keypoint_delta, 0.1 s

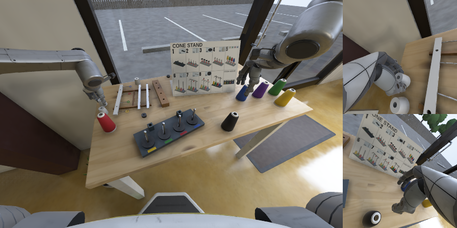R 294 273 394, 1 100 0, 16 0 99, 60, tips 12 12 134, 26 89 136, 7 89 135, -11 43 71. L -398 437 491, 0 100 0, 82 0 -58, 28, tips 15 -28 134, 25 -73 135, 7 -73 135, -11 -45 61. Base. Camera 476, 0 74 67, 100 0 0

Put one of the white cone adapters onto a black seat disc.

R500500500500500495501500504t500501500i500500500m500500500r500500500 L510468494487500507513500493t501493498i499504499m500503499r500499499
